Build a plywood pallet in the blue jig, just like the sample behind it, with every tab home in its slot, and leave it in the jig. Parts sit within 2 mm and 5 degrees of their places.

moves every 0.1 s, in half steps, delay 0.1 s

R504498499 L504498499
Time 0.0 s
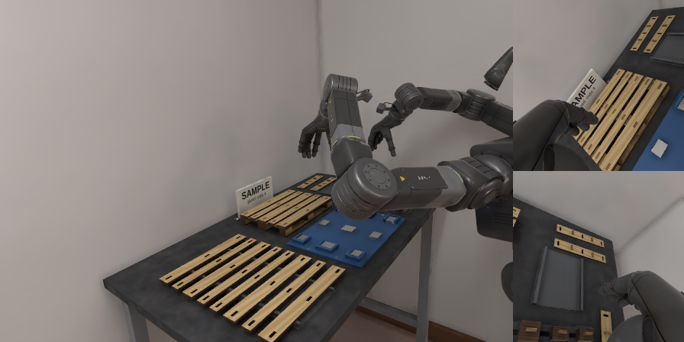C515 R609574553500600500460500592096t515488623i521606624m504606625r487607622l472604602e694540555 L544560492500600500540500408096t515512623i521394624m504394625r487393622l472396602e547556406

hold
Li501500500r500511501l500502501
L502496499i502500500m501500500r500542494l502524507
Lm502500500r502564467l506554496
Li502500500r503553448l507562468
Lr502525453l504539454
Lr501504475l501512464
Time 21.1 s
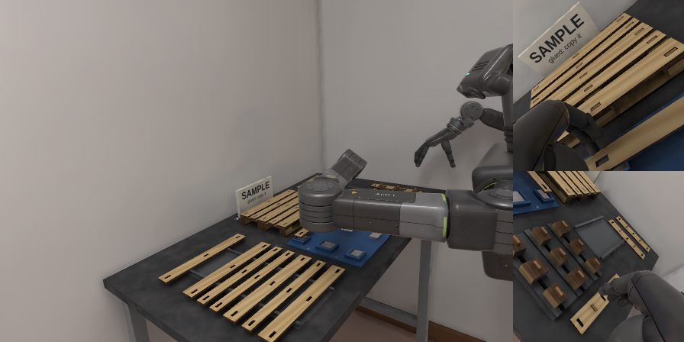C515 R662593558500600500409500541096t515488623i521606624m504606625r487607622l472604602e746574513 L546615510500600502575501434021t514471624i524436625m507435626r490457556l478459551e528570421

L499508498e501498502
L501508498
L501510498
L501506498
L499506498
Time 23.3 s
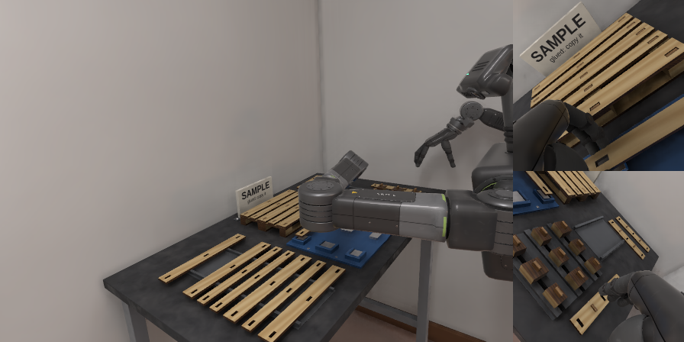C515 R662593558500600500409500541096t515488623i521606624m504606625r487607622l472604602e746574513 L546616510499600503576503435021t515471624i524436625m507435625r490457556l478459551e528570422

L499506498
L499506496
L499508496
Lt500489497
hold
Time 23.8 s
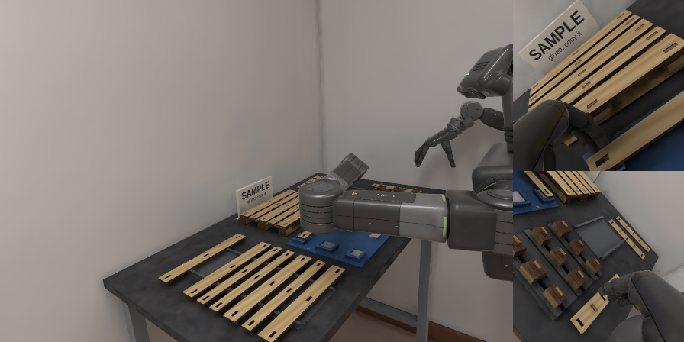C515 R662593558500600500409500541096t515488623i521606624m504606625r487607622l472604602e746574513 L546618510498600503576503435020t516471625i524436625m506436626r490457556l478459551e528571422

hold
L501496498
L501488498
L499484498
L499482498
L499488496
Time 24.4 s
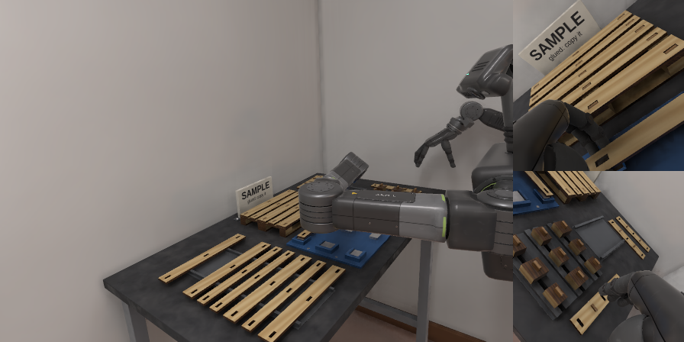C515 R662593558500600500409500541096t515488623i521606624m504606625r487607622l472604602e746574513 L546616510498600502576503435021t516471625i524436625m506436626r490457556l478459551e529570422

hold
hold
hold
L499500498500504500500
L499502498500506500500
L499506496e499498496
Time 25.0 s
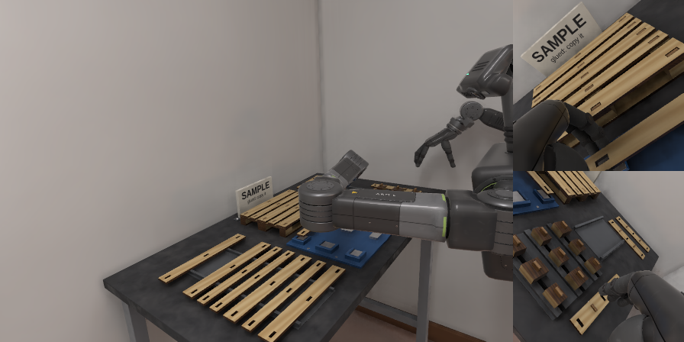C515 R662593558500600500409500541096t515488623i521606624m504606625r487607622l472604602e746574513 L546616510498600502575503434021t516471625i524436625m506436626r490457556l478459551e528570422

L501510496e499500498
L501508498e500502500
L501508498e500506500
L499506498t499489497e500504500
L499508498
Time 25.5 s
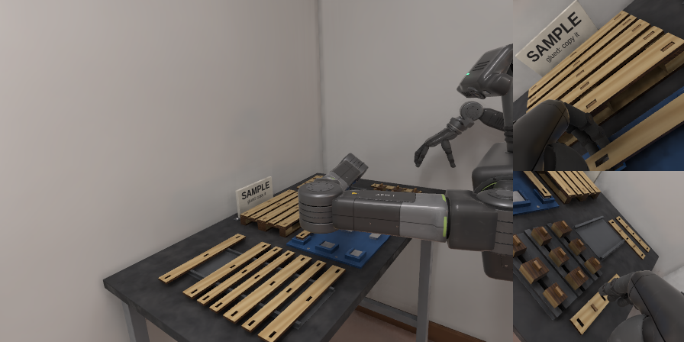C515 R662593558500600500409500541096t515488623i521606624m504606625r487607622l472604602e746574513 L546618510499600502575503433021t516471625i524436625m506436626r490457556l478459551e528570421

hold
hold
hold
L499492498
L499484498
L499478498
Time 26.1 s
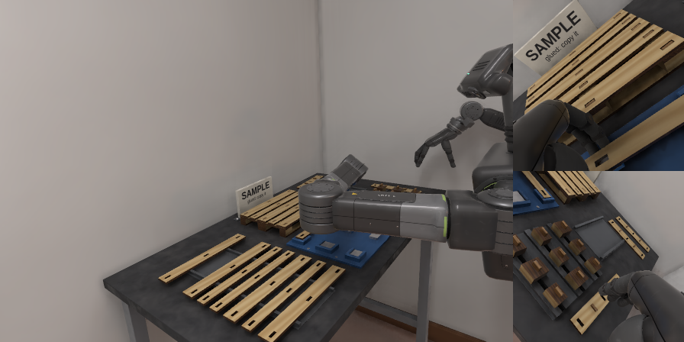C515 R662593558500600500409500541096t515488623i521606624m504606625r487607622l472604602e746574513 L546619510498600502575503434020t515471624i524436625m506436626r490457556l478459551e528571421

L501480498
L501486498
hold
hold
hold
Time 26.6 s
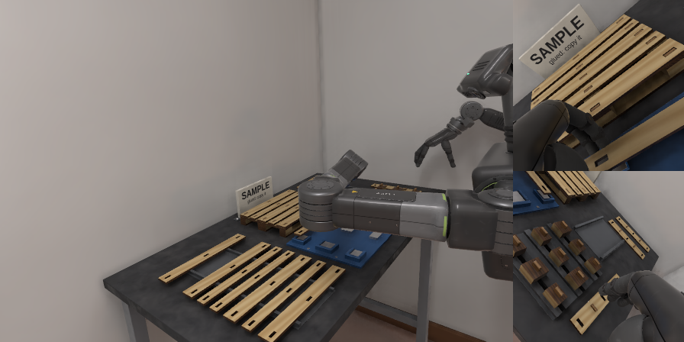C515 R662593558500600500409500541096t515488623i521606624m504606625r487607622l472604602e746574513 L546615510498600502575503434021t514471624i524436625m506435626r490457556l478459551e528569421

L501500498501496502500
L501500498501494502500
L501502498501494502500
L499502498
L499506498
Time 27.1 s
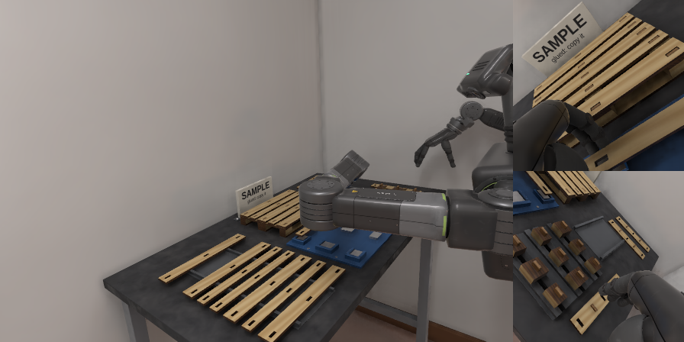C515 R662593558500600500409500541096t515488623i521606624m504606625r487607622l472604602e746574513 L546616510497600502577504436021t514471624i524436625m506435626r490457556l478459551e529569422

L499508498t502489497i499505499m500505498
L501508498
L501506498
L501508498
L499508496
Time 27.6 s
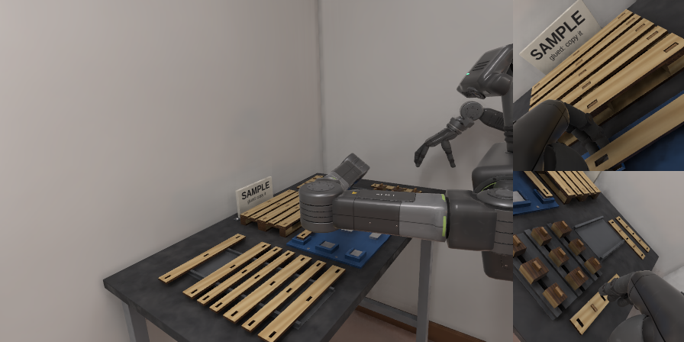C515 R662593558500600500409500541096t515488623i521606624m504606625r487607622l472604602e746574513 L547618510497600503577504436020t515471624i524436625m506435626r490457556l478459551e529571423

hold
hold
L499498498
L499490498
L499484498
L501482496
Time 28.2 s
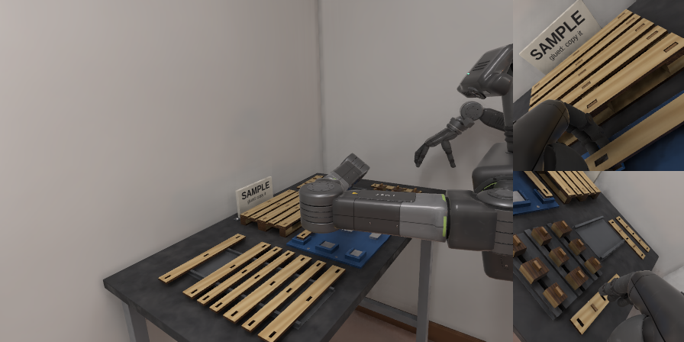C515 R662593558500600500409500541096t515488623i521606624m504606625r487607622l472604602e746574513 L546618510497600502577504436021t515471624i524435625m507435626r490457556l478459551e529570423

L501486496
hold
hold
hold
L499500498502504499500
L499502498502506499500
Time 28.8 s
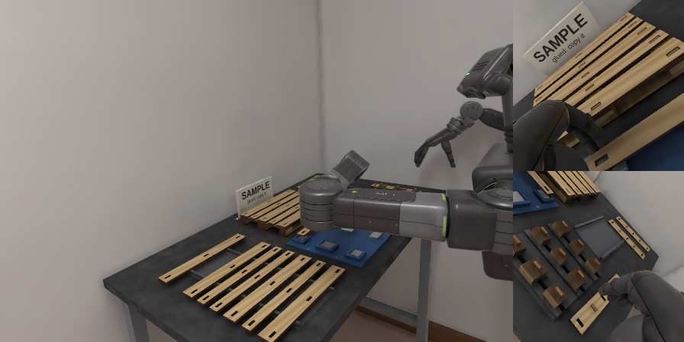C515 R662593558500600500409500541096t515488623i521606624m504606625r487607622l472604602e746574513 L547616510497600502577504436021t515471624i524435625m507435626r490457556l478459551e529570422

L499506498
L499508498e500498500
L499510498
L499508498
L499508496
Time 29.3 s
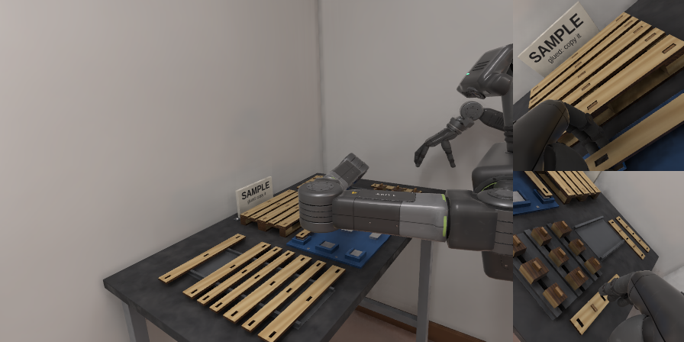C515 R662593558500600500409500541096t515488623i521606624m504606625r487607622l472604602e746574513 L546618510497600503575504434021t515471624i524435625m507435626r490457556l478459551e528570422

L499506496
hold
L499502498
hold
L499502498
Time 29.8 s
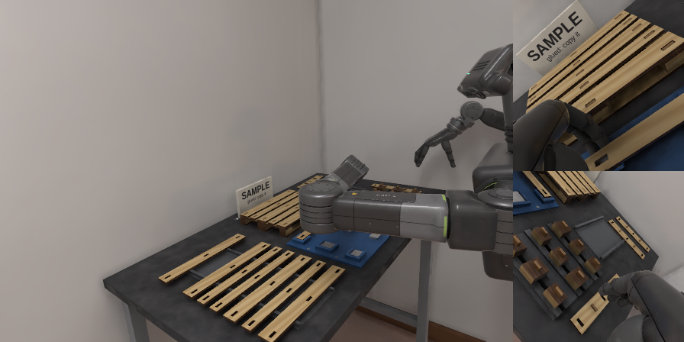C515 R662593558500600500409500541096t515488623i521606624m504606625r487607622l472604602e746574513 L546619510498600503575504434021t515471624i523436625m507435626r490457556l478459551e528571421

hold
Lt500495499i500503499m500503499
L499500498t500501500i500501500m500501500
Li500499500m500499500
Lt500501500i500498500m500498500
Lt500501500i500497500m500497500
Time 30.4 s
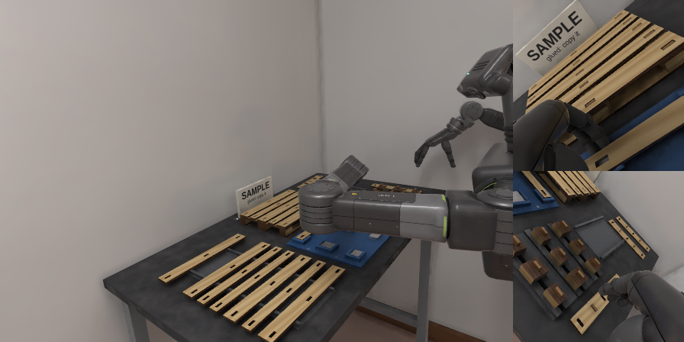C515 R662593558500600500409500541096t515488623i521606624m504606625r487607622l472604602e746574513 L546619510498600503575504434024t515473624i524435625m507434626r490457556l478459551e528571421

Lt500502500i500497500m500497500
Lt500502500
Lt500502500
hold
Lt500502500
hold
L499496498
Lt501501500
L499494498t501500500m500499500r500501501l500500501
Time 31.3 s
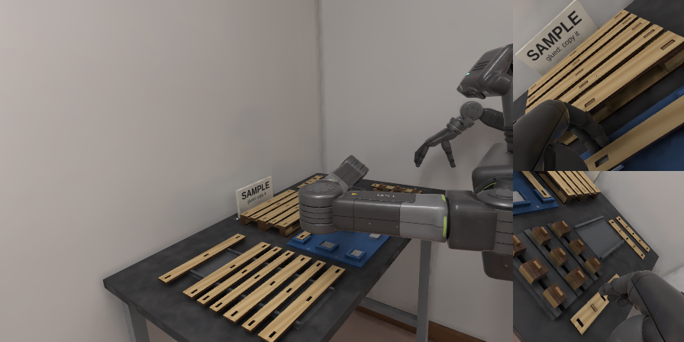C515 R662593558500600500409500541096t515488623i521606624m504606625r487607622l472604602e746574513 L546619510498600503575504434030t515476624i524432625m507431626r490457556l478459551e528571421

L501486498t500499500r500502504l500501503
L501474498r500501504
L497460488r500501507l501502506
L488448472r500501505l501500504
L476452444m500501500r500500504
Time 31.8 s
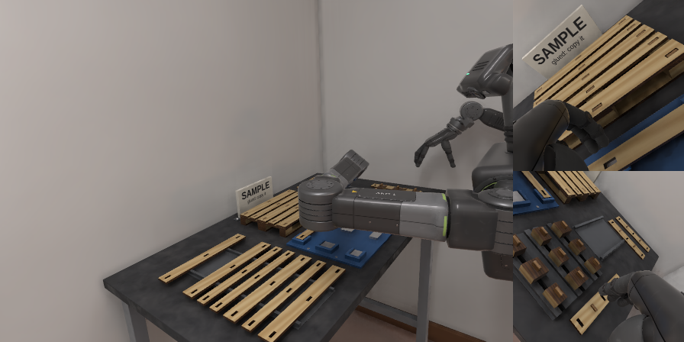C515 R662593558500600500409500541096t515488623i521606624m504606625r487607622l472604602e746574513 L546612508497600503575504434029t515476624i524432625m507430626r490459563l478461557e527568419

L464472414r500500502l500500502e472484419
L454490394498502499500r500500502e469492394
L450498387e472500381
L453500388l500500501e482504381
L453500388r500500501l501500501e491504378
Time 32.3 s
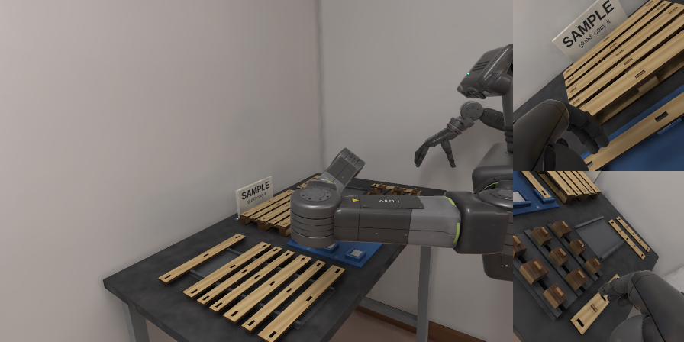C515 R662593558500600500409500541096t515488623i521606624m504606625r487607622l472604602e746574513 L535609484498600503575503434029t515475624i524432625m507431626r490459565l478461559e521566394

L453498390e501504375
L452502387498498499500e510504371
L453500388
L451500389498500499500
L451500389
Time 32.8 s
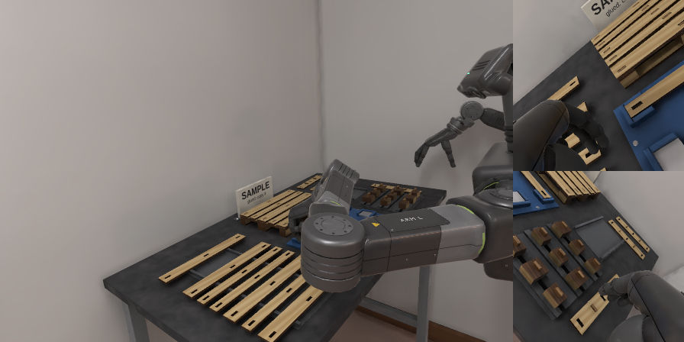C515 R662593558500600500409500541096t515488623i521606624m504606625r487607622l472604602e746574513 L523609456498600502575502434029t515475624i524432625m507431626r490459566l479461559e524568362

L452500391498500499500
L451500389
L451500389498500499500
L456504400
L465508418
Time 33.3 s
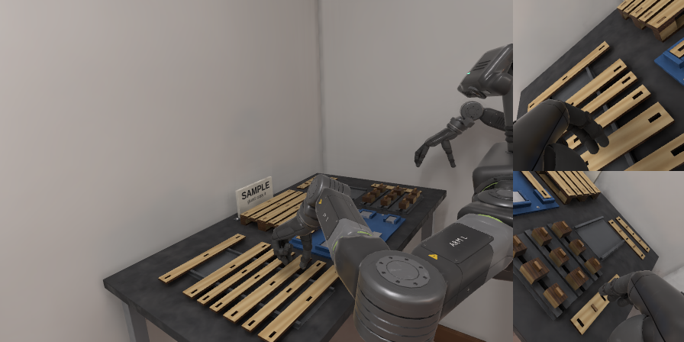C515 R662593558500600500409500541096t515488623i521606624m504606625r487607622l472604602e746574513 L511610429499600500575501434029t515475624i524432625m507431626r490459566l479461559e539569334

L473514441
L484518465
L491518484
hold
hold
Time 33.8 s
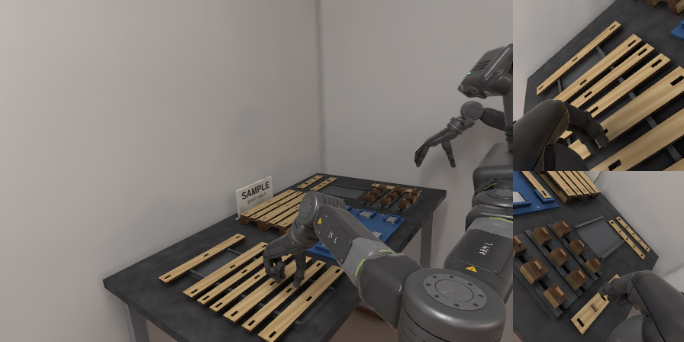C515 R662593558500600500409500541096t515488623i521606624m504606625r487607622l472604602e746574513 L508613421499600500575501434029t515475624i524432625m507431626r490459566l479461559e545569328

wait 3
L501500502
L499500504
hold
hold
L500500500
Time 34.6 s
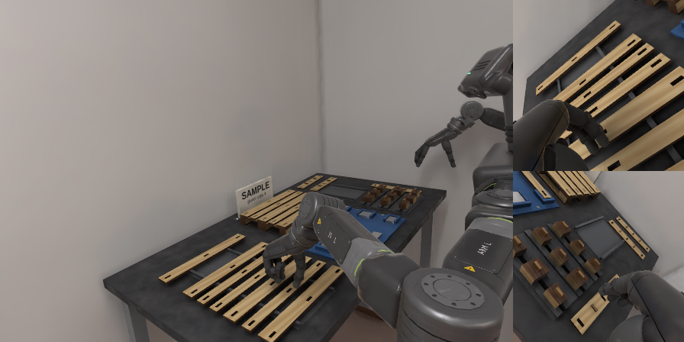C515 R662593558500600500409500541096t515488623i521606624m504606625r487607622l472604602e746574513 L508614421499600500575500434029t515475624i524432625m507431626r490459566l479461559e545569328

hold
L500502500
L501510498499500498500
L503520497
L503526497
L502524499
L500520500
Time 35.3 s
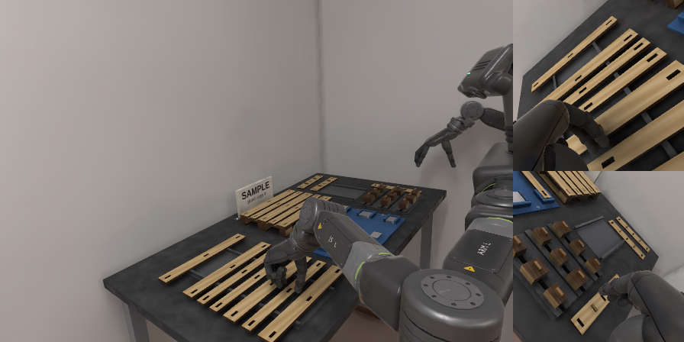C515 R662593558500600500409500541096t515488623i521606624m504606625r487607622l472604602e746574513 L508617421500600500575500434029t515475624i524432625m507431626r490459566l479461559e545570328

L498514501
hold
Lm500499500
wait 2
Lt500495500i500505500m500505500
hold
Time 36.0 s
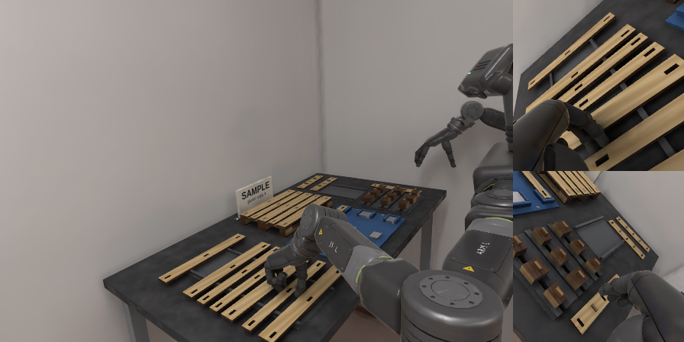C515 R662593558500600500409500541096t515488623i521606624m504606625r487607622l472604602e746574513 L508620421500600500575500434028t515475624i524432625m507432625r490459566l479461559e545570328

Li500505500
Lt500499500i500501500m500501500
Lt500495499i500502499m500502499r500500499
Lt501490497i499504498m499504498r500500497l500500497
L500502500t501489497i499505498
Li499505499m499505498r500500497
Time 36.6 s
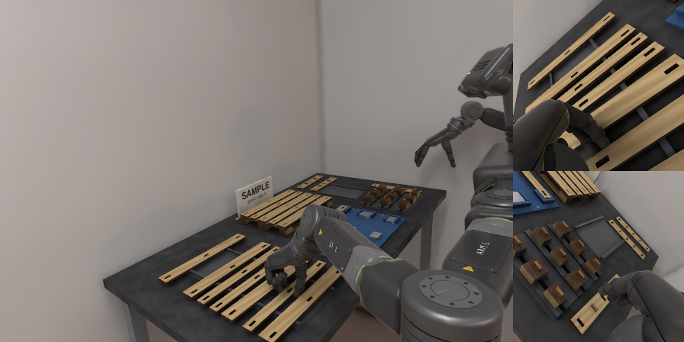C515 R662593558500600500409500541096t515488623i521606624m504606625r487607622l472604602e746574513 L508620421500600500575500434021t515472624i524436625m507436625r490459565l479461559e545570328

Lr500500497l501500498
Ll501499498
Lt500490498r500500497l501499498
L498498501r500500497l500500498
L500484500
L501468502r500499497l500500498
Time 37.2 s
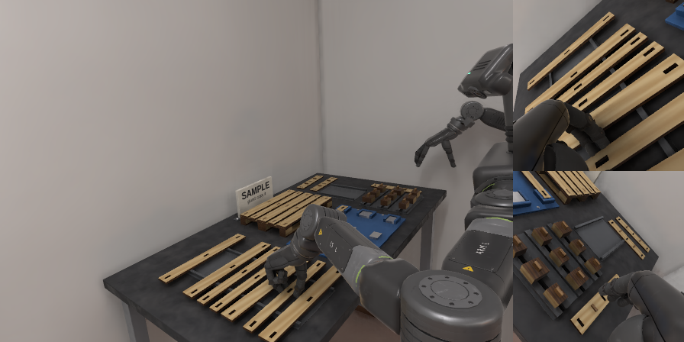C515 R662593558500600500409500541096t515488623i521606624m504606625r487607622l472604602e746574513 L508620421500600500575500434021t515472624i523436625m506436625r490460560l479460554e545570328

L511452516
L522450533
L540464562r500499498l500499499
L554482585e440496575
L564496597e434492591
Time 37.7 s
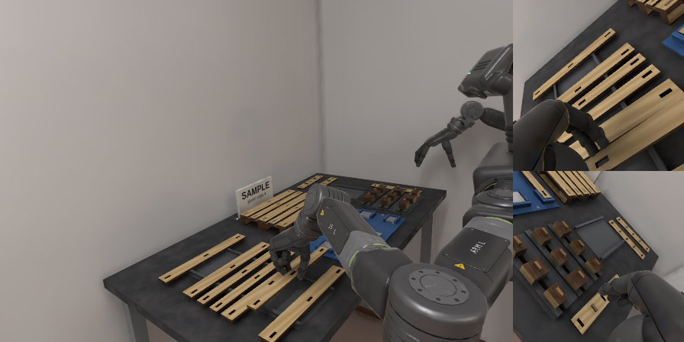C515 R662593558500600500409500541096t515488623i521606624m504606625r487607622l472604602e746574513 L514610429500600500575500434021t515472624i523436625m506436625r490458557l479459552e537569336

L568500597r499499499l500499499
L571502594
L577502591
L583502583
L588500578e468490625
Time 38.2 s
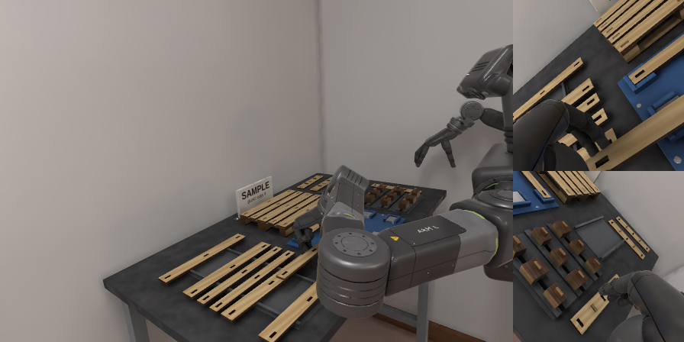C515 R662593558500600500409500541096t515488623i521606624m504606625r487607622l472604602e746574513 L530611451500600500575500434021t515472624i523436625m506436625r490457556l478458551e525568358

L592500570e480484630
L597500565
L599502558
L602500553
L603500551e523492637
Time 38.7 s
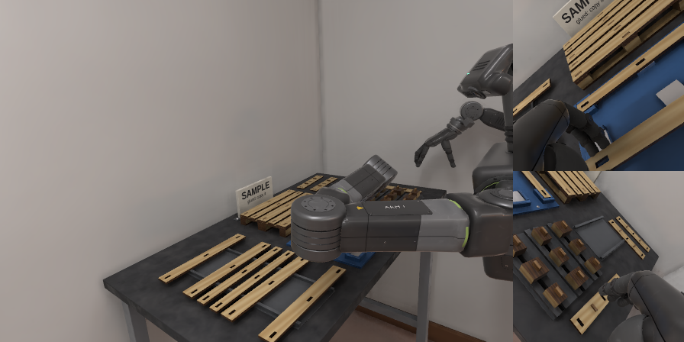C515 R662593558500600500409500541096t515488623i521606624m504606625r487607622l472604602e746574513 L553611468500600500575500434021t515472624i523436625m506436625r490457556l478458551e521566391

L602500549e534474632
L588506542e539464612
L569510531m500504499e535476584
L542516518
L523518508
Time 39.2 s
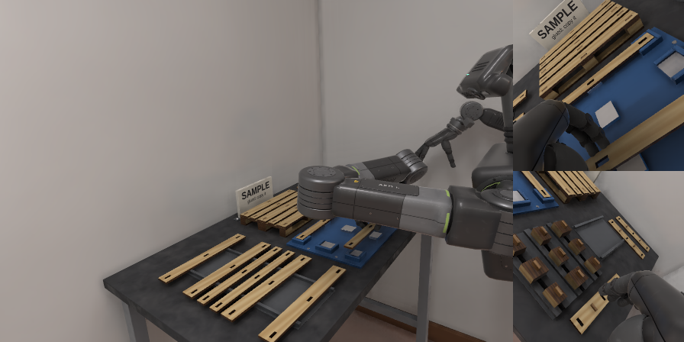C515 R662593558500600500409500541096t515488623i521606624m504606625r487607622l472604602e746574513 L578613480500600500575500434021t515472624i523436625m506436625r490457556l478458551e529561423

L509512502
L502504499
hold
hold
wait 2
L499496496
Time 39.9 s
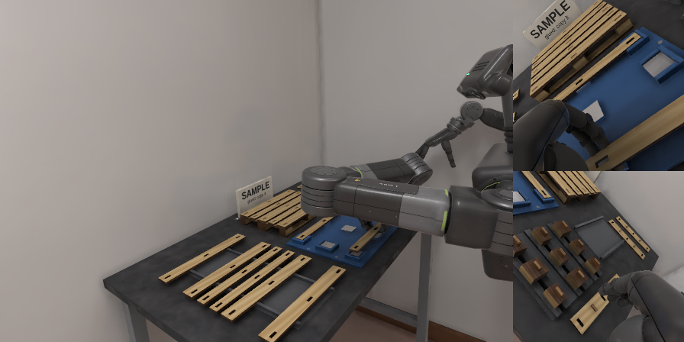C515 R662593558500600500409500541096t515488623i521606624m504606625r487607622l472604602e746574513 L579615481500600500575500434021t515471624i523436625m506435625r490457556l478458551e530562424

hold
hold
hold
L499502498502500501500e505494505
L499506498503500503500e506486507
L501508498503500503500e506482507
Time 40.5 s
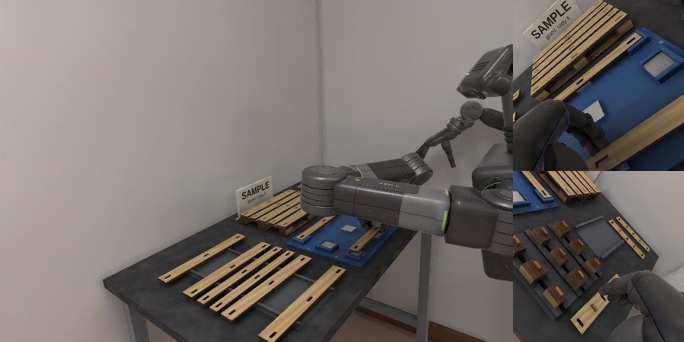C515 R662593558500600500409500541096t515488623i521606624m504606625r487607622l472604602e746574513 L579616481499600501575501434021t515471624i523436625m506435625r490457556l478458551e530561424

L501510498e506484507
L499508498
L499510498
L499508498
L499508498
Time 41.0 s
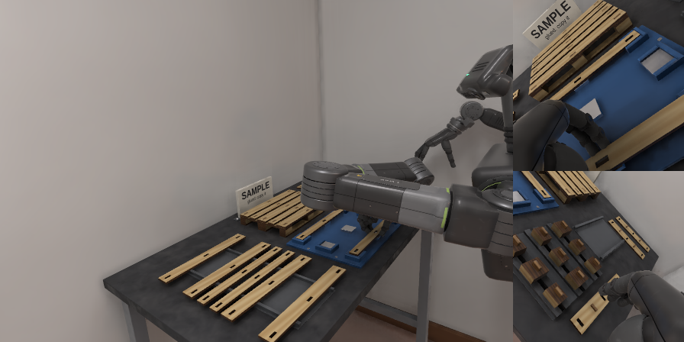C515 R662593558500600500409500541096t515488623i521606624m504606625r487607622l472604602e746574513 L579618481498600501575502434021t515471624i523436625m506435625r490457556l478458551e531560425

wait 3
Lt500495499i500503499m500502499
Lt500501500i500501500m500501500
L499498498i500499500m500499500
Lt500502500i500498500m500498500
Lt500502500i500497500m500497500
Lt500503500i500497500m500497500
Lt500507500i500492500m500492500r500500503l500502503
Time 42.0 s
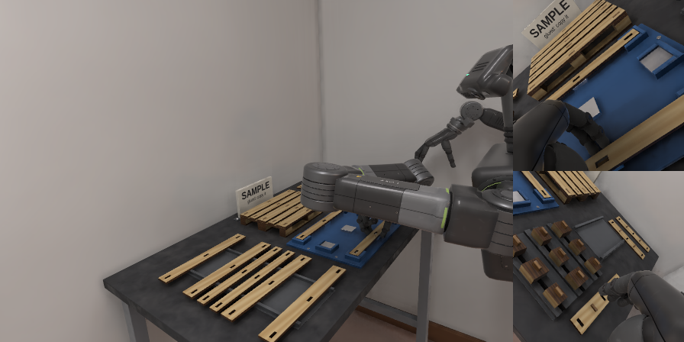C515 R662593558500600500409500541096t515488623i521606624m504606625r487607622l472604602e746574513 L579619481498600501575502434027t514475624i524433626m506432625r490457556l478458551e531560425

Lr500501503l500501503
Lr500502507l501502506
Lr500501504l501500504
Ll500500503
Lr500500502l500500502
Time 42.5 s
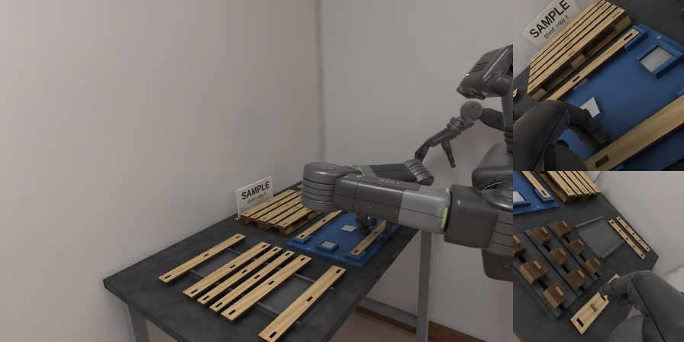C515 R662593558500600500409500541096t515488623i521606624m504606625r487607622l472604602e746574513 L579619481498600501575502434040t514481624i524426625m506425625r490459563l478460557e531560425

hold
Lr500500502
L499496498r500500502l501500501
Lr500500502
L499488498
L499476498l500501501
L490460494
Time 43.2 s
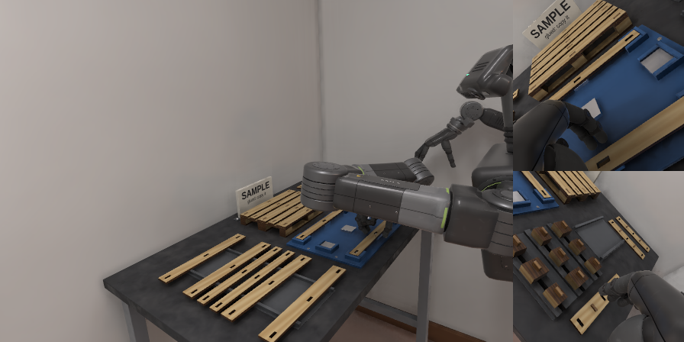C515 R662593558500600500409500541096t515488623i521606624m504606625r487607622l472604602e746574513 L579617481498600501575502434040t514481624i524426625m506425625r490459565l479460559e531559425

L475450484
L449454472
L420474458e464488398
L399490449e461500372
L392498445e469512363
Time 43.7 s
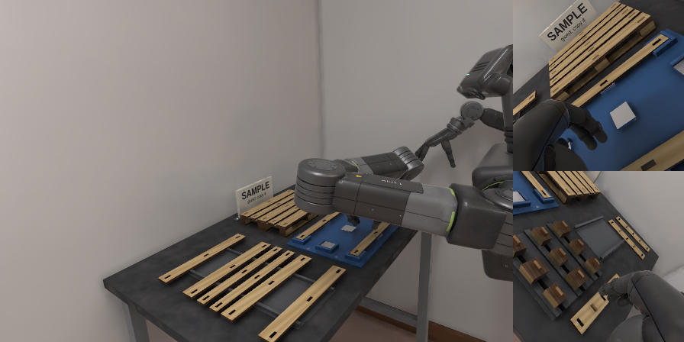C515 R662593558500600500409500541096t515488623i521606624m504606625r487607622l472604602e746574513 L568609475498600501575502434040t514481624i524426625m506425625r490459565l478461560e526555412

L392502445e479520363
L395502444e493520367
L397500441498500499500
L398500439
L399502434
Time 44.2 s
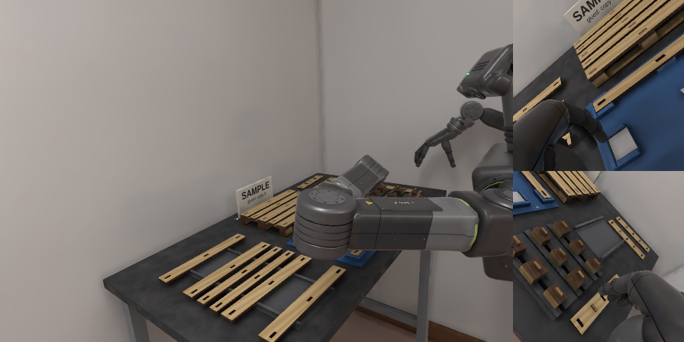C515 R662593558500600500409500541096t515488623i521606624m504606625r487607622l472604602e746574513 L541609462499600500575501434040t514481624i524426625m506425625r490459565l478461560e521559378

L400500430
L403500427
L407500426
L409502423
L409500423
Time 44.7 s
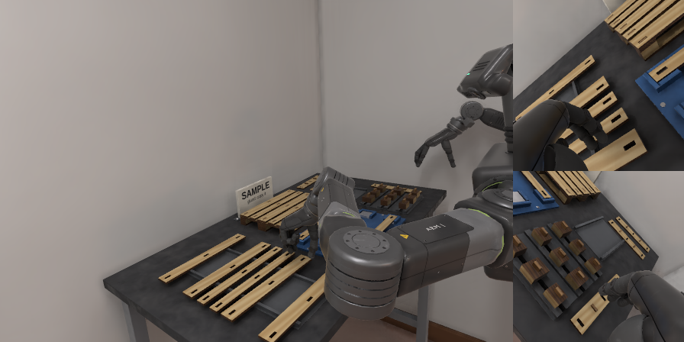C515 R662593558500600500409500541096t515488623i521606624m504606625r487607622l472604602e746574513 L515610442499600500575501434040t514481624i524426625m506425625r490459565l478461560e531566346

L416504430
L432508442500500500500
L452514459
L471518477
L486518487
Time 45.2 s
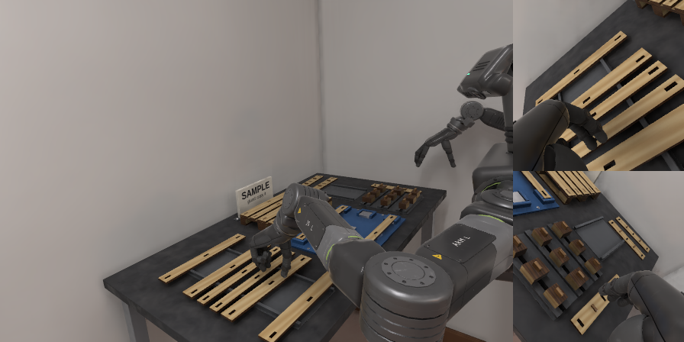C515 R662593558500600500409500541096t515488623i521606624m504606625r487607622l472604602e746574513 L500612430500600500575500434040t514481624i524426625m506425625r490459565l478461560e537568337

hold
hold
hold
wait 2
L501500502
L501500504
